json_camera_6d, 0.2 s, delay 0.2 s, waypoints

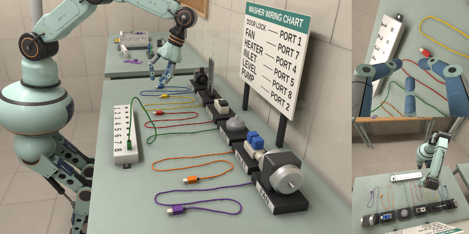R -65 -147 1148, -41 83 37, 91 33 26, 31, tips 0 -24 147, 21 12 147, -21 12 146. Base. Camera 536, 0 -90 -45
{"arm": {"position": [-0.065, -0.147, 1.148], "rotation": [-0.093, -0.445, 0.891, 0.908, 0.329, 0.259], "gripper": 0.031, "thumb": [0.000, -0.024, 0.147], "index": [0.021, 0.012, 0.147], "middle": [-0.021, 0.012, 0.146]}, "base": [0.000, 0.000, 0.000]}

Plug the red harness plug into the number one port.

{"arm": {"position": [-0.046, -0.072, 1.187], "rotation": [-0.075, -0.437, 0.896, 0.794, 0.517, 0.319], "gripper": 0.031, "thumb": [0.000, -0.024, 0.147], "index": [0.021, 0.012, 0.147], "middle": [-0.020, 0.011, 0.146]}, "base": [0.000, 0.000, 0.000]}
